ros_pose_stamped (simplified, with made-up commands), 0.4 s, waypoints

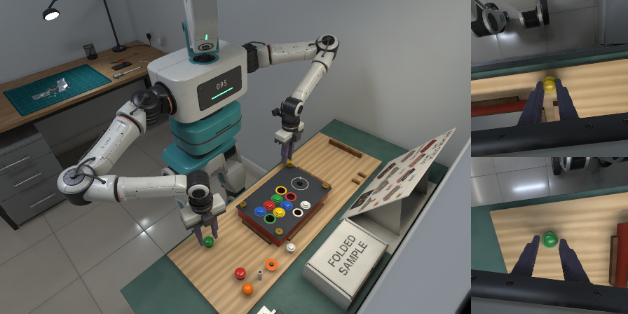R 360 -301 859, -1 0 -100, 29 96 0, 40. L 318 186 851, 0 0 -100, 1 100 0, 23. Base. Camera 813 -588 1681, -54 51 -67, 72 70 -4
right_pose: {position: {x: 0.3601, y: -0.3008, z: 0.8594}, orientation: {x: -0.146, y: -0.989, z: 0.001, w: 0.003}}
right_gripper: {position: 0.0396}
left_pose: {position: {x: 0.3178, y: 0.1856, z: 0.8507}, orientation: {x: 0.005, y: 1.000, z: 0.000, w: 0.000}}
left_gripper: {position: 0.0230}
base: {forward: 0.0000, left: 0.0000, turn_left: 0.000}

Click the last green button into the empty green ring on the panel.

right_pose: {position: {x: 0.3595, y: -0.3000, z: 0.8497}, orientation: {x: -0.145, y: -0.989, z: 0.001, w: 0.002}}
right_gripper: {position: 0.0000}
left_pose: {position: {x: 0.3178, y: 0.1857, z: 0.8506}, orientation: {x: 0.005, y: 1.000, z: -0.001, w: 0.001}}
left_gripper: {position: 0.0005}
base: {forward: 0.0001, left: -0.0001, turn_left: 0.000}
